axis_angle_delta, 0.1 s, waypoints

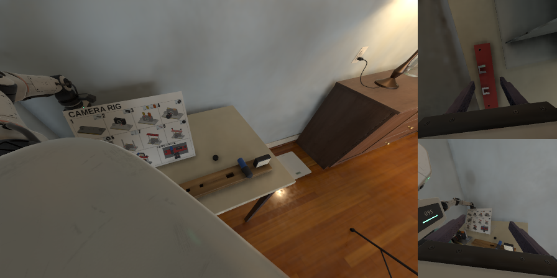R 434 -165 1195, 2 100 -7, 94 -4 -34, 128. L 176 800 853, 0 -1 -100, -60 -80 1, 74. Base. Head 38 48. Camera 132 49 1362, 53 41 -74, 62 -79 0

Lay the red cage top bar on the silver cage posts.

right position: 0.0 0.0 0.0; rotation: -0.04 -0.21 -0.98 0.4
left position: 0.0 0.0 -3.1; rotation: 0.76 -0.65 -0.05 0.5; gripper: 7.4
base: 0.0 0.0 0.0
head: -0.6 0.0
